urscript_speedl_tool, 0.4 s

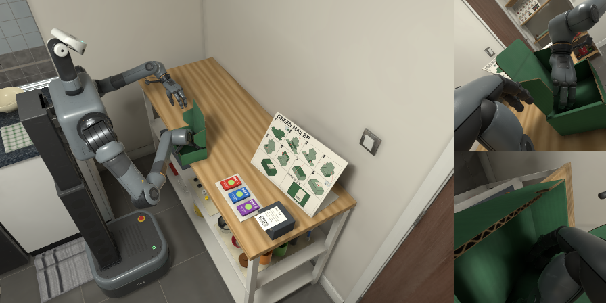R -161 1221 1269, 59 77 25, -48 9 87, 56, tips 17 10 123, 27 83 124, 6 84 124, -13 40 67. L -267 1093 1443, 25 94 -23, -69 34 64, 83, tips 17 3 124, 28 -96 124, 6 -96 125, -13 -40 66. Base. Camera 2113, 0 71 70, 100 0 0

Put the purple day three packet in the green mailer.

speedl(in_tool([-0.057, 0.002, 0.049, -0.07, -0.02, -0.07]), a=5) # right
rq_move(104) # right
set_thumb([0.000, 0.000, 0.000]) # right
set_index([0.000, 0.000, 0.000]) # right
set_middle([0.000, 0.000, 0.000]) # right
set_ring([0.000, 0.000, 0.000]) # right
speedl(in_tool([0.001, 0.000, 0.001, 0.02, 0.02, -0.01]), a=5) # left
rq_move(34) # left
set_thumb([0.000, 0.000, 0.000]) # left
set_index([0.000, 0.000, 0.000]) # left
set_middle([0.000, 0.000, 0.000]) # left
set_ring([0.000, 0.000, 0.000]) # left
set_base([0.000, 0.000, 0.000])
